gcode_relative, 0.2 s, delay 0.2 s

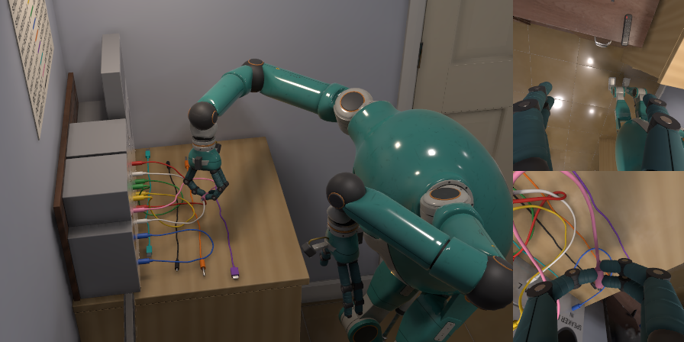R 503 -237 118, 6 17 -98, -77 63 6, 3, tips 0 -10 129, 12 10 130, -12 11 130. L 366 311 262, 0 0 -100, 0 -100 0, 126, tips 0 75 145, 12 -74 147, -12 -74 147. Base. Camera 847 1272 1305, -25 -77 -58, -95 31 -1

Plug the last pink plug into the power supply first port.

T1 G91 G1 X31.3 Y19.9 Z20.9 A0.2 B0.1 C-12.1 S0.0
